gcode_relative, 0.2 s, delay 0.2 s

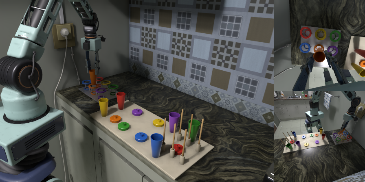R 542 113 155, -1 0 -100, 0 -100 0, 43. Base. Camera -378 -642 560, 81 41 -42, 46 -89 2

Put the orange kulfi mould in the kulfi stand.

G91 G1 X0.2 Y-0.1 Z-22.4 A0.0 B0.0 C0.0 S40.1
